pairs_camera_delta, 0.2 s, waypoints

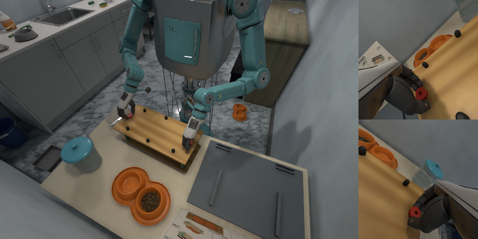R -266 -23 879, 3 65 76, -69 56 -45, 19, tips 14 28 125, 20 64 125, 3 61 125. L 47 102 757, 2 65 76, 45 -69 57, 35, tips 15 -22 125, 21 -72 125, 4 -72 125. Base. Camera 787, -3 -65 -76

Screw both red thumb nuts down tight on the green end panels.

R: position x=+0 y=-1 z=-1 rotation rx=-0.1 ry=+0.2 rz=+0.3 grip=-15 thumb thumb_x=+10 thumb_y=+31 thumb_z=-12 index index_x=+0 index_y=-21 index_z=-9 middle middle_x=+1 middle_y=-10 middle_z=-5 | L: position x=+1 y=+0 z=+1 rotation rx=-0.8 ry=-16.5 rz=-20.1 grip=+1 thumb thumb_x=+0 thumb_y=+0 thumb_z=+0 index index_x=+0 index_y=+0 index_z=+0 middle middle_x=-1 middle_y=+0 middle_z=+0 | base forward=+0 left=+1 turn_left=+0.0
